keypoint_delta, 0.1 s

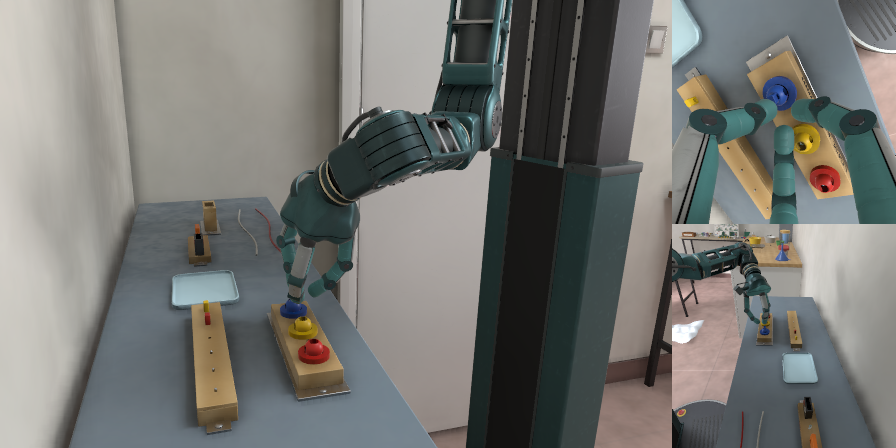R -42 277 660, -23 95 22, 68 32 -66, 16, tips 0 -16 153, 14 8 153, -14 8 153. Camera 347, 0 28 96, 100 -1 0

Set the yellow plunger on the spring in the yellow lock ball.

R476485508503503495510502488t500499500i500500500m501500500
